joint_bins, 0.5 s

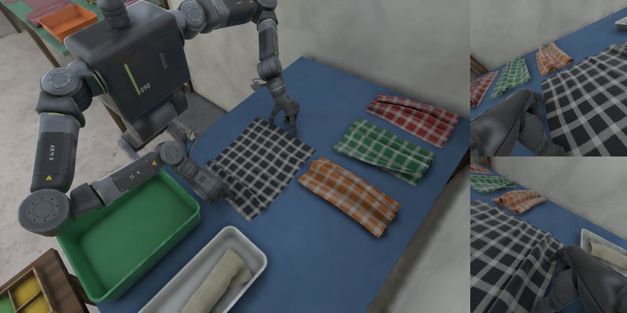R joints 71 45 -98 128 23 -69 101, 396 -78 14, 0 26 -97, 100 0 0, 65, tips 15 -10 123, 16 96 126, 6 43 74, -10 40 66, -22 39 60. L joints 41 76 -64 127 36 -45 71, 395 259 17, 1 -26 -97, -100 -1 0, 65, tips 14 6 123, 15 -104 124, 6 -43 74, -10 -41 66, -22 -39 59. Torso joints 272. Base. Camera 779 -311 740, -48 39 -79, 74 66 -12

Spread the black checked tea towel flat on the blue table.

128 128 128 128 128 128 128 171 128 128 128 128 126 129 128 128 128 128 128 128 128 128 128 137 111 128 120 140 117 112 184 129 131 129 128 128 128 128 128 128 128 128 128 128 128 128 128 128 128 128
